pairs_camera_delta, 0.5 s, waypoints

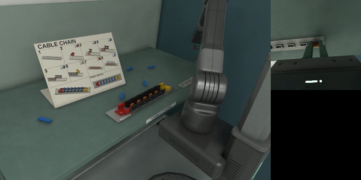R 423 -116 1351, -8 85 52, 70 -32 64, 17. Base. Camera 593, 8 -85 -52

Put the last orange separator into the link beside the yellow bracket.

position x=-7 y=-32 z=-25 grip=-17 | base forward=+0 left=+0 turn_left=+0.0
